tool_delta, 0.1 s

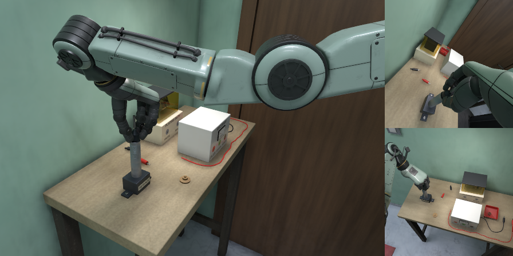R -123 314 576, 0 100 1, 64 0 77, 13, tips 18 39 149, 31 73 151, 8 70 150, -13 52 67. Camera 484, 3 45 89, 100 -6 0

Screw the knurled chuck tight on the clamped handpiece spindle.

R502499500501500488501t500499500i500500500m500500500r500500500
